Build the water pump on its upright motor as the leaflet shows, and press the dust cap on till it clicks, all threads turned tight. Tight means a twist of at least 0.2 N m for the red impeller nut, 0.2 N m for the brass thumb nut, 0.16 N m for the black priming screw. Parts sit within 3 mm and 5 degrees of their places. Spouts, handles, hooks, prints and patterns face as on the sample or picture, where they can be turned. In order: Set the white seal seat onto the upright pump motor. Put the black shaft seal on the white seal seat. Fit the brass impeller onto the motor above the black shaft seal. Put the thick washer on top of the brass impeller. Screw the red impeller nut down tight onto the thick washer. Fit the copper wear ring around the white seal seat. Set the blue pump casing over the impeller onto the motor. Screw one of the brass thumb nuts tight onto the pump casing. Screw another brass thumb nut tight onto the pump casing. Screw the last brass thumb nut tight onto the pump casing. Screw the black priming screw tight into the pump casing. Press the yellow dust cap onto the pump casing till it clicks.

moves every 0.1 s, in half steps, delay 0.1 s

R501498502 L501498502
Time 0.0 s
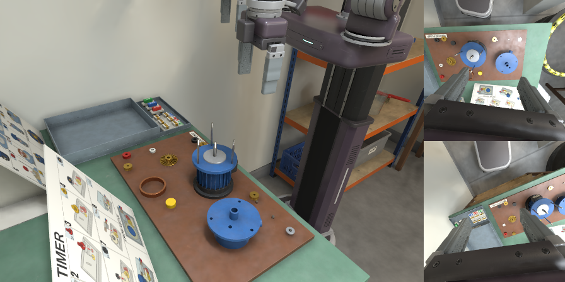C535 R518559487501600500538499407094e551456526 L525566398501600500538500407094e568465431

B504503503
B513510512
B525520524
B535528535
B542534541
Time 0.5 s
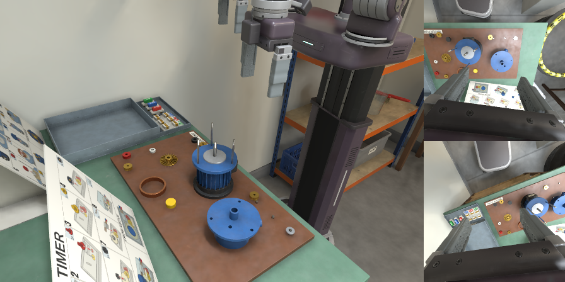C535 R515559477500600499542499409094e547456519 L526564389500600500542499409094e567465425

B544537543
B543536542
B537530536
B527521527
B515512515
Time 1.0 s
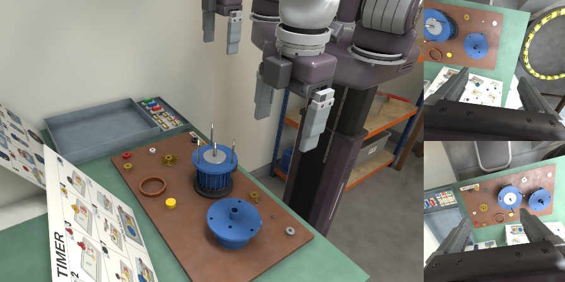C535 R508560436501600501555500416094e534456485 L532566350501600501555501417094e568465395

hold
hold
hold
hold
hold
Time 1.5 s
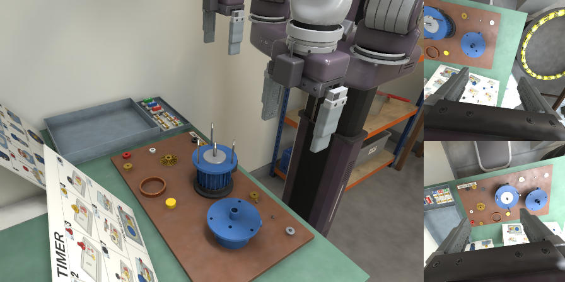C535 R508559435501600499556499417094e532456480 L533565350501600500556500417094e569465391

hold
hold
hold
hold
hold
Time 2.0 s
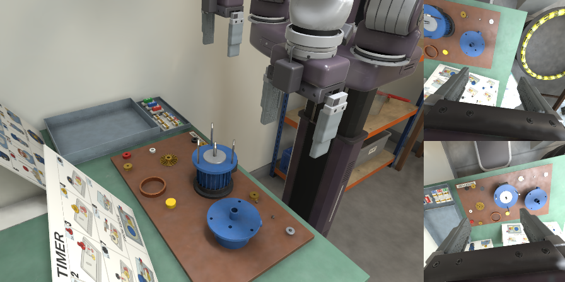C535 R508559434501600500556500417094e532456479 L533566348501600501556500417094e569465390

R493498504 L501490504
R483502508 L505486506498500501500
R466524517 L515502519
R451548527499500502460 L525526534500500500460
R436566534499500502460 L534556547500500500460
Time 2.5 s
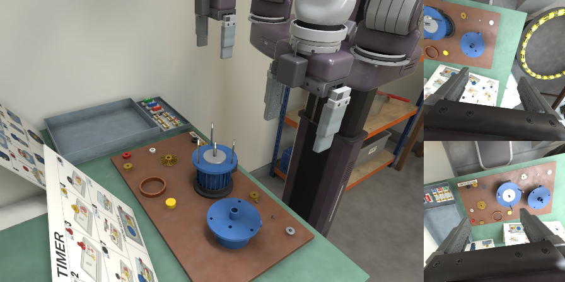C535 R502563436501600500556499417094e530457478 L535566351500600500556500417093e570464392

R429578536500500500460 L539578551500500500461
R429584536500500500483 L539592551
R430586534 L536596548
R432588533 L535600545
R436588534 L533600543
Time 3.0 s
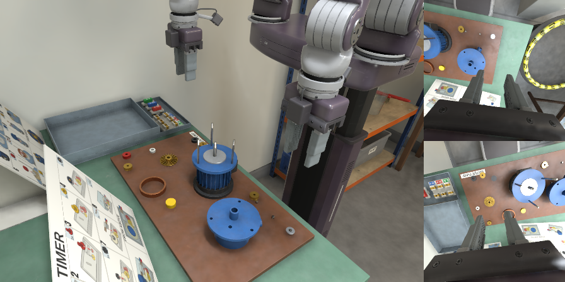C535 R484584444502600500556499417039e512468471 L545589364500600500556500417041e567468389

R436590534 L533602539
R439594532 L527604535
R442596529 L525608530e456592452
R445598526 L520610524e456602452
R449600525 L515610519e458610457
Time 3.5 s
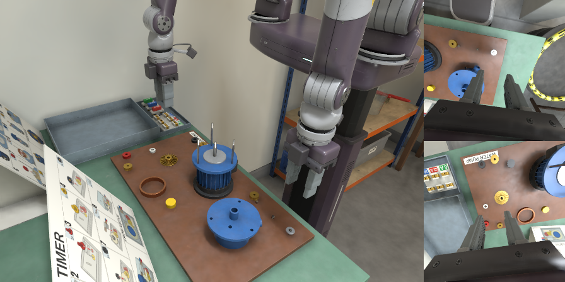C535 R467609452501600500556499417039e492487468 L552618373500600500556500417041e556487377

R456602523e466554501 L511608513e470612468
R463606519 L508596509
R472608517 L505580504
R482596512 L502554501
R492580506 L502534501
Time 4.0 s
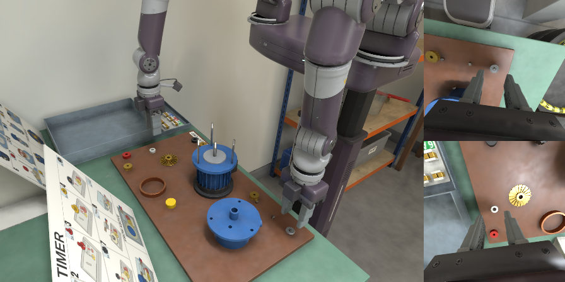C535 R457637456501600500556499417039e479513469 L554644375500600500556500417041e549515369

R499556502 L502514501
R501536502
R502514501
hold
hold
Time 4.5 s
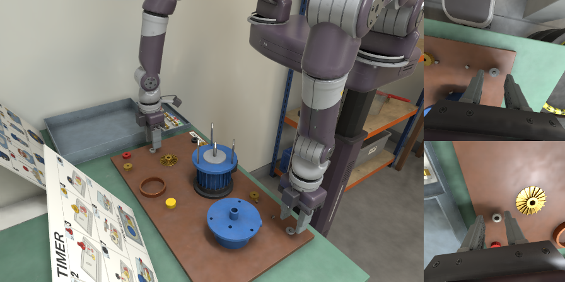C535 R456649457500600500556500417039e476526469 L554647375500600500556500417041e549520368

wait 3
L501498502
L501496502
hold
L502498501
hold
hold
R501500498
R497502495
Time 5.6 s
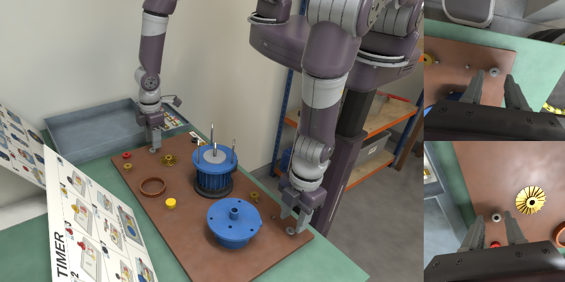C535 R456649457500600500556500417039e476526468 L554646375500600500556500417041e549519368

R495506494
R497512495
R499516496
R501516498
R502514501
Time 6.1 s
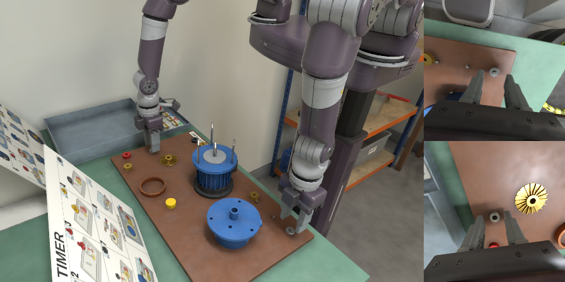C535 R455651455500600500556500417039e477529468 L554646375500600500556500417041e549519368

R502510501
R502508501
hold
hold
R499498502500500500462
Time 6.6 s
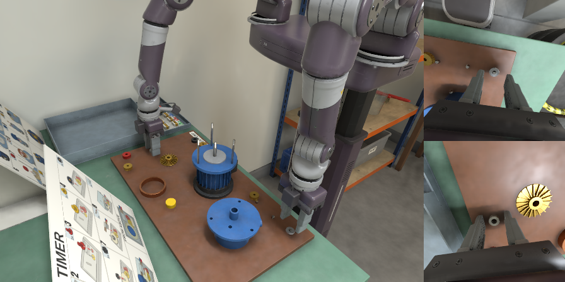C535 R455654455500600500556500417039e477532467 L554646375500600500556500417041e549519368

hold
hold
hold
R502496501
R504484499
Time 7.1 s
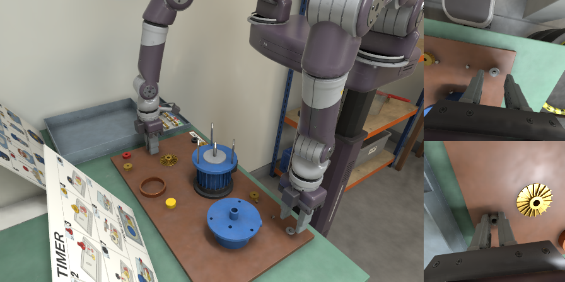C535 R455654455500600500556500417018e477533468 L554646375500600500556500417041e549519368

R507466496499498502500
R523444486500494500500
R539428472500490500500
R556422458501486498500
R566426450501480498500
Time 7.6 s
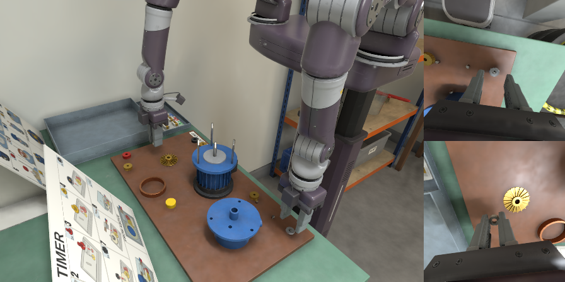C535 R460642450499600500560500420019e479521465 L554646375500600500556500417041e549520368

R574432446501478498500
R576436445501478498500
R577440443501478498500
R579442442499478498500
R579446442499478498500
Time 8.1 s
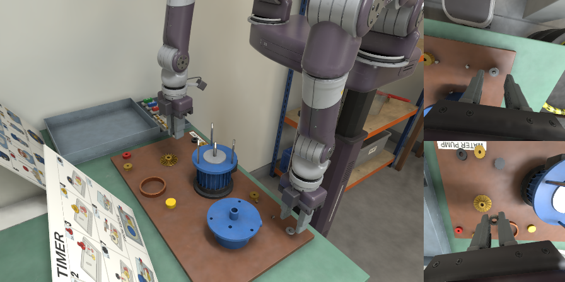C535 R480624436499600500575501433018e494503454 L554646375500600500556500417041e549520368

R582448440501476498500
R582452440500476500500
R579458442498478499500
R566472450499482498500
R552488463501488498500
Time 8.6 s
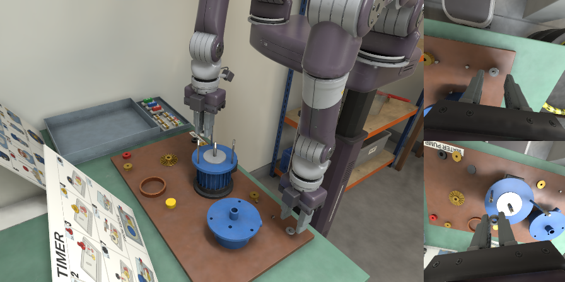C535 R500612420499600500586501450018e512492446 L555646375500600500556500417041e549520368

R531502478
R515510492
R504510499498498499500
hold
hold
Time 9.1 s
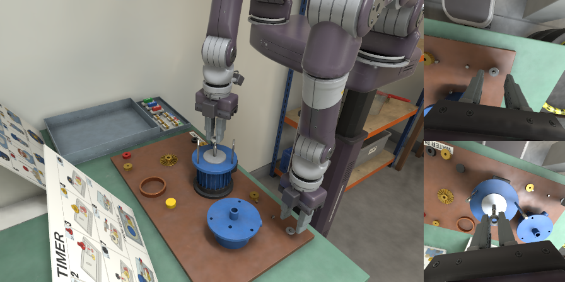C535 R506614416500600500589500454018e517493442 L554647375500600500556500417041e549520368

hold
R503498505
R506498508
R505500510501500498500
R504504509
R501508504
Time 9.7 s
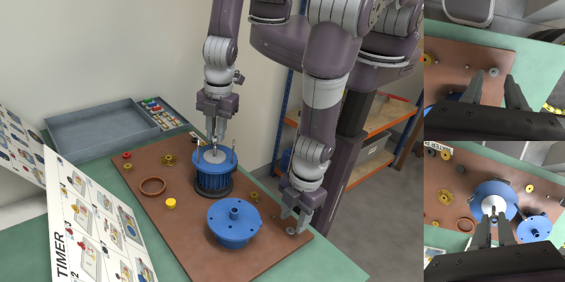C535 R507613417500600500589500454018e518493442 L554647375500600500556500417041e549520368

R501510502
R501510502
R501510502
R501510504
R501514504
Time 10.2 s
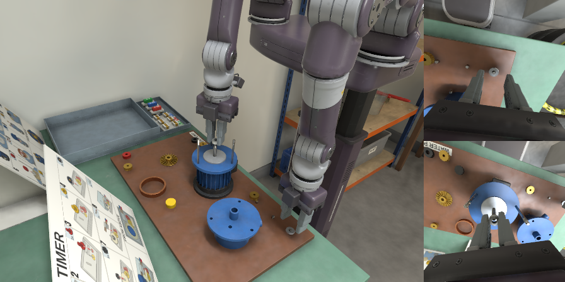C535 R507616417501600500589500454018e517495442 L554646375500600500556500417041e549519368

R501518504
R501520504
R501522504
R501522502
R503522503
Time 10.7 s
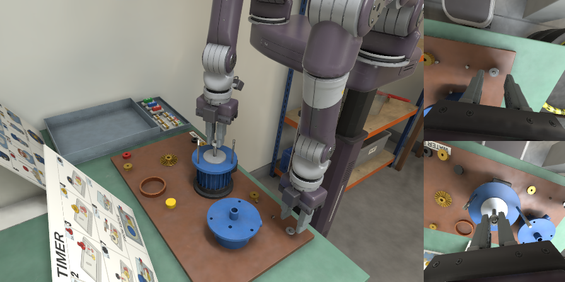C535 R507618417500600500589500454018e517497441 L554647375500600500556500417041e549520368

R503522503
R503522505
R503522505500500500500
R503524505
R503524503
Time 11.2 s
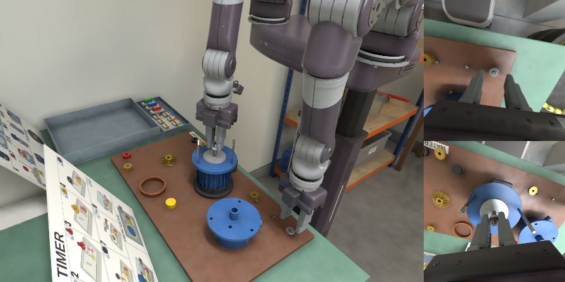C535 R507621417500600500589500454018e516499440 L554647375500600500556500417041e549520368

R503522503
R503522505
R503522505
R503522503
R503522503
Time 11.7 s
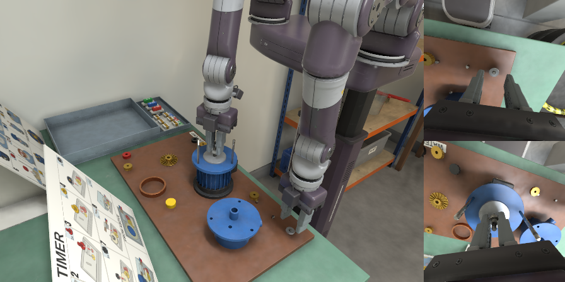C535 R507624417500600500589500454018e516502439 L554646375500600500556500417041e549520368

R503522505
R503522505
R503522503
R503524503
R503522505
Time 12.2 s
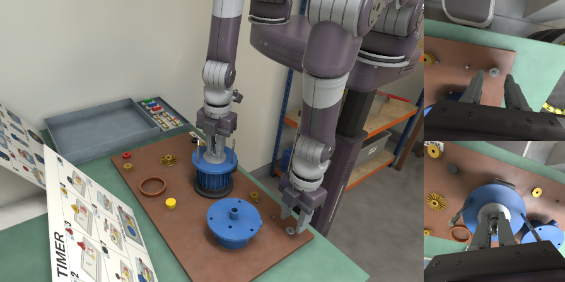C535 R507627417500600500589500454018e515505438 L554646375500600500556500417041e549520368

R501498502500500500500
hold
hold
hold
hold
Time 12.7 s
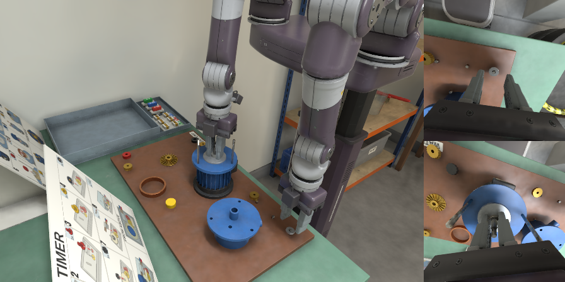C535 R507628417500600500589500453018e516505438 L554647375500600500556500417041e549519368

hold
R501498502500500500512
hold
hold
hold
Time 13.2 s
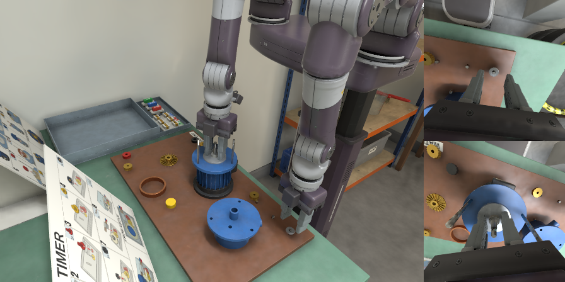C535 R507628417500600500589500453030e516505438 L554646375500600500556500417041e549519368

R501496504
R501482504
R501462504
R497434510500496500500
R494412521500492500513
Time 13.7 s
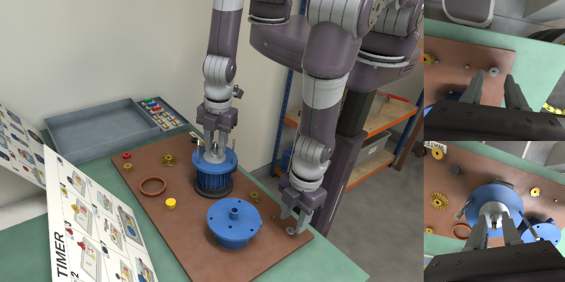C535 R507622417500600500589500454030e516501439 L554647375500600500556500417041e549519368

R487412544500486500500
R482430570501482498500
R475460593501482498500
R470488606502482501500
R468514610502482501500
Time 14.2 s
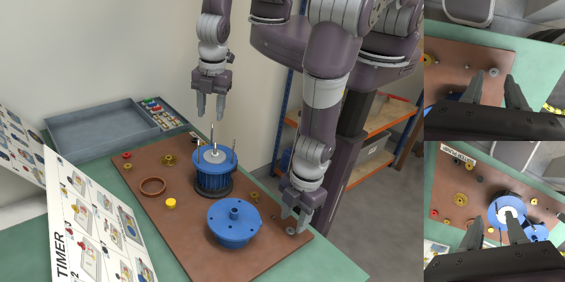C535 R502605433500600499594499467043e515483452 L555646375500600500556500417041e549520368

R471532608500482500500
R474546605502480501500
R475558601502480501500e426548533
R478572590500482500500e420566531
R480582577500482500500e422582532
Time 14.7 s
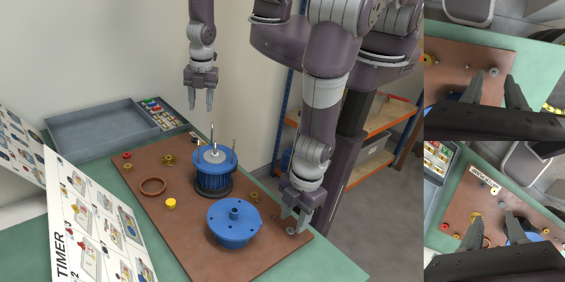C535 R495616460501600500599499484043e499488463 L554646375500600500556500417041e549519368

R486594565499482502500
R490600549499482502500
R495596532501484502500
R499580516501490502500
R502558507499494502500
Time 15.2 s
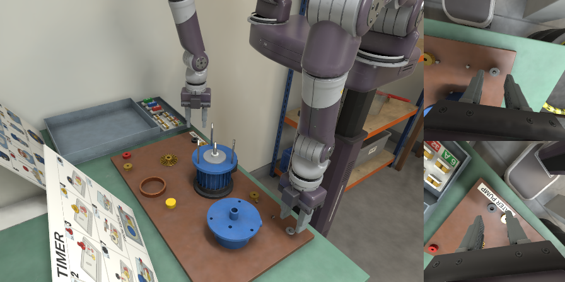C535 R491641473501600500600499499043e483513469 L554646375500600500556500417041e549519368

R503534503
R501516502
hold
hold
hold
R498502499
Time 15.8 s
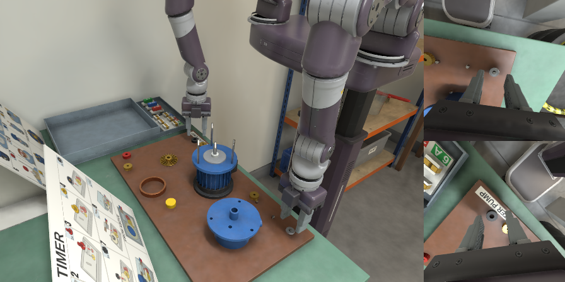C535 R491648473500600500600500501043e481522470 L554646375500600500556500417041e549520368

R497504497502500501500
R495508496
R494512498
R498516499
R500518500
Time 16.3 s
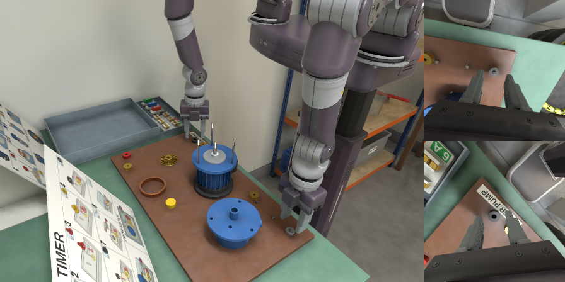C535 R489650472500600500600500501043e481524469 L554646375500600500556500417041e549520368

R501516502
R501514502
R502508501
R502504501
hold
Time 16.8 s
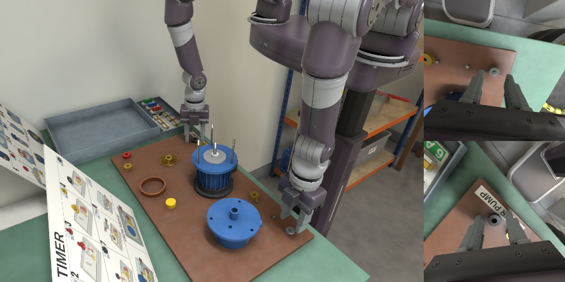C535 R489654472500600500600500501043e481528469 L554646375500600500556500417041e549520368

hold
R499498502500500500460
R499498502500500500460
R502500501500500500472
R502500501
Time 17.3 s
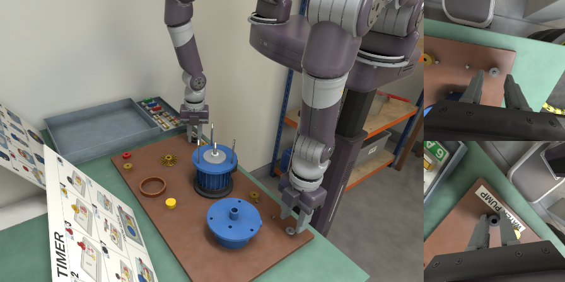C535 R489654472500600501600500501023e481528469 L554646375500600500556500417041e549520368

R502496501
R502484501
R502464501
R504436495500504500500
R506410487500508500500
R510398474500514500500
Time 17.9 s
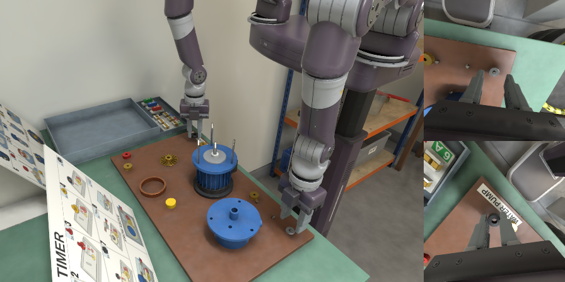C535 R489647472500600500600500500023e482521468 L554646375500600500556500417041e549520368

R514398458500518500500
R519404443501518498500
R521412433501518498500
R524420424499520498500
R526428418499520498500e571438477
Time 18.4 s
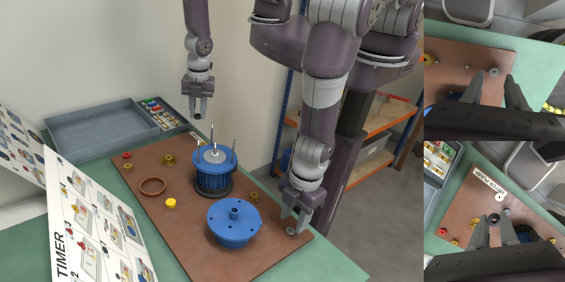C535 R493621460499600501599501485023e495495462 L554646375500600500556500417041e549520368

R526432410500520500500e571448479
R526440403500518500500e567462478
R531452401500518500500
R534464397498520499500
R530484403498520499500
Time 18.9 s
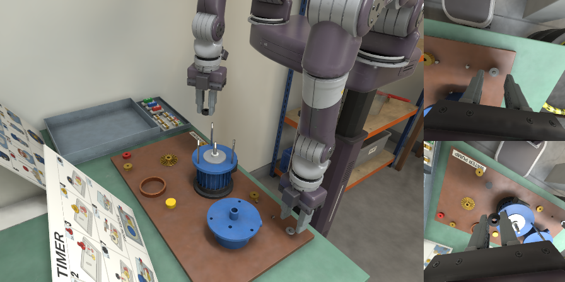C535 R501605436500600501595501468023e513483455 L554646375500600500556500417041e549520368

R526508416498518499500
R519534443498514499500
R512550466498512499500
R506546487
R502530499
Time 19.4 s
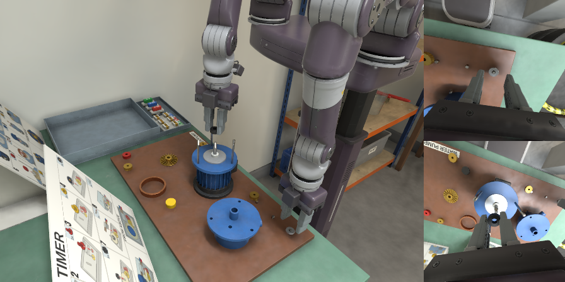C535 R506609417500600501589501454023e518490445 L554647375500600500556500417041e549519368

R501514502
R501504502
hold
hold
hold
hold
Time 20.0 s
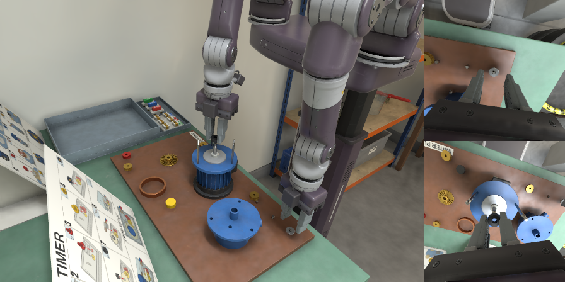C535 R507614416500600500588500453023e518493443 L554647375500600500556500417041e549520368

R501498504
R500498506
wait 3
R501500502
R501502502
R501506502
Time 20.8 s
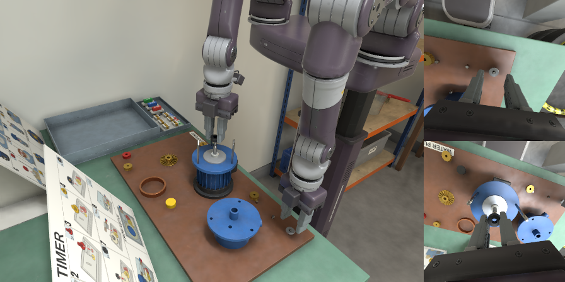C535 R507614417500600500588500453023e518493443 L554647375500600500556500417041e549520368

R501508502
R501508502
R501510502
R501510502
R501512502
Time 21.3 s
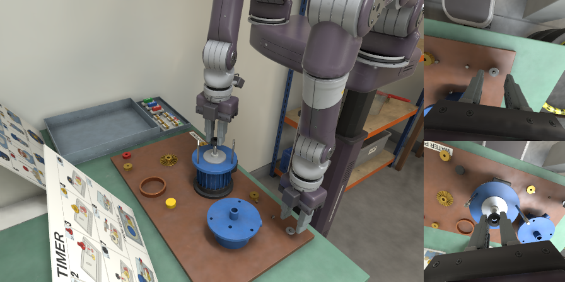C535 R507616417500600500588500453023e518495442 L554646375500600500556500417041e549519368

R501516502
R499516502
R499516502
R501516502
R501516502
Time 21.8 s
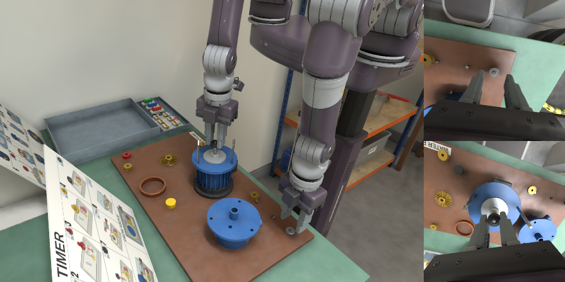C535 R507618417500600500588500453023e517497441 L554646375500600500556500417041e549520368

R501518502
R501518502
R501516502
R501516502
R501516502
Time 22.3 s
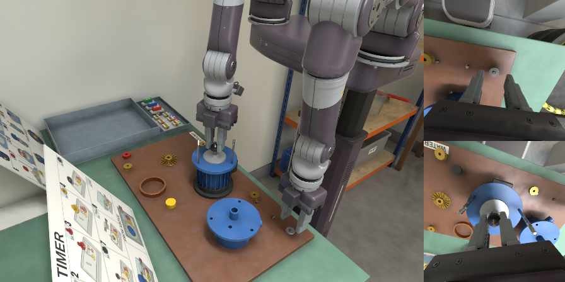C535 R507622417500600500588500453023e517500440 L554646375500600500556500417041e549520368

R501516502
R501516502
R501516502
R501516502
R501518502
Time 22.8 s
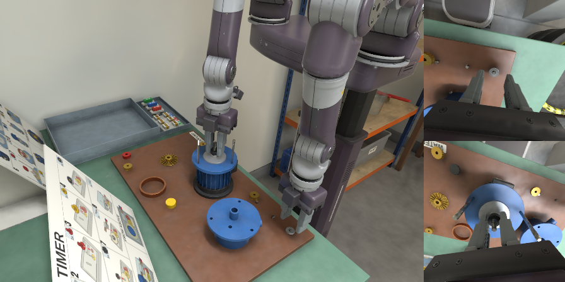C535 R507625417500600500588500453023e516503439 L554646375500600500556500417041e549520368

R501518502
R499498502
hold
hold
hold
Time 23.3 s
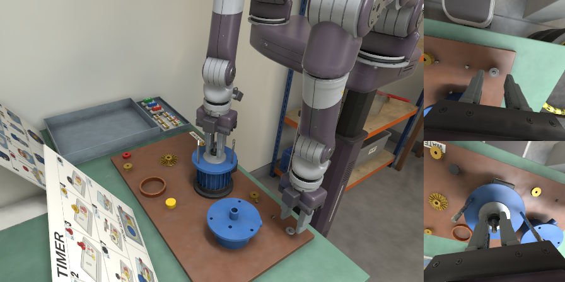C535 R507625417500600501588500453022e516503439 L554647375500600500556500417041e549520368

hold
hold
R501498502498500499512
R501494502
R501484502
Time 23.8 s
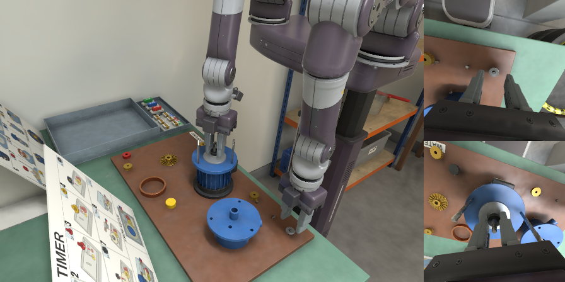C535 R507625417500600500588500453034e516503439 L554646375500600500556500417041e549519368

R499468504
R493444509
R485428515
R469438527
R453462541
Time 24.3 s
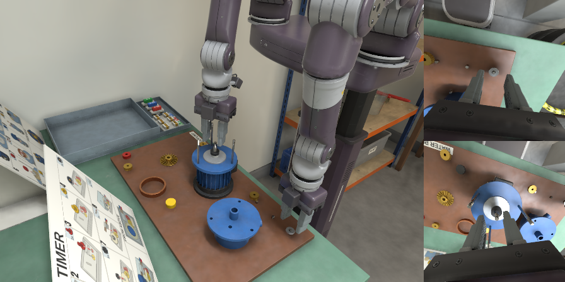C535 R505614418500600499588500453034e517493444 L554647375500600500556500417041e549519368

R435492554
R424520561
R423542565
R428554561
R433568558
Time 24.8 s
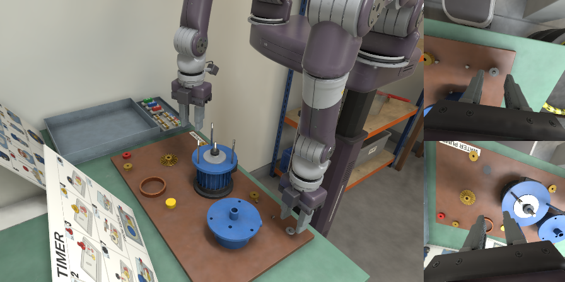C535 R488614431501600499588499453034e504493452 L554646375500600500556500417041e549520368

R439576553502500501540
R449582546501500502540
R458588538499500502540
R474584526499500502540
R485572515499500502540
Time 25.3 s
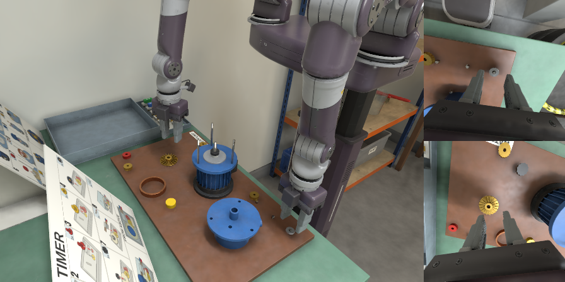C535 R473635443501600500588499453034e489512457 L554646375500600500556500417041e549519368

R496552507499500502521
R501532502
R502514501
hold
R501498502
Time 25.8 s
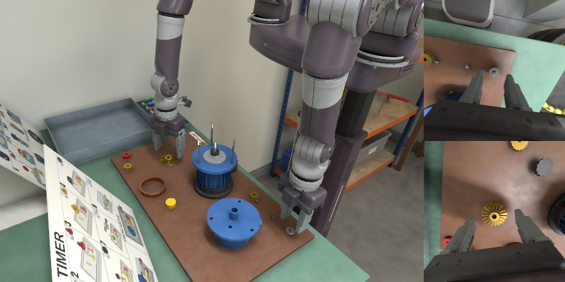C535 R471647444501600500588499453076e486523458 L554646375500600500556500417041e549519368

hold
R501500502
R500508500
R497516497
R497520497
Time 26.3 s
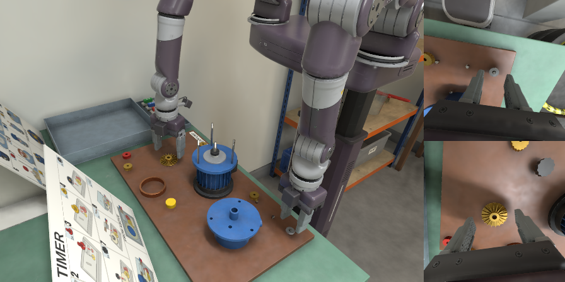C535 R471648444500600500588500453076e486524458 L554646375500600500556500417041e549519368

R499524498
R500524500
R502518501
R502510501
R502506501
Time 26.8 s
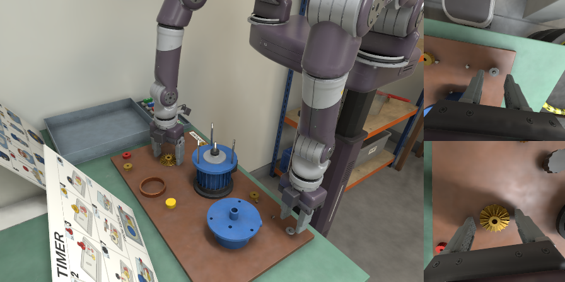C535 R470654444501600500588499453076e485530457 L554646375500600500556500417041e549519368

R501502502
hold
R499498502500500500460
R501498502500500500460
R502498501500500500460
